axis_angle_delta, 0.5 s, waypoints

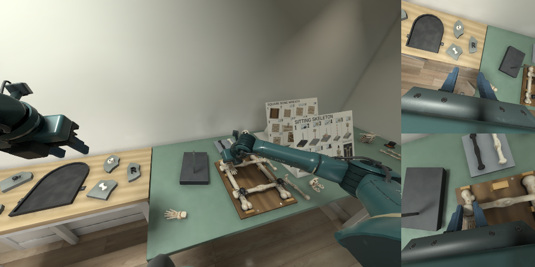R 552 -275 91, 50 0 -87, 1 -100 1, 24. L 451 233 345, 49 1 -87, 1 -100 0, 43. Base. Camera 115 -22 570, 81 -21 -55, -25 -97 0

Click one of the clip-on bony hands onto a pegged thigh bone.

right position: 0.0 -0.1 -1.8; rotation: 0.69 -0.17 -0.71 0.7; gripper: 0.0
left position: 0.0 0.0 0.0
base: 0.0 0.0 0.0
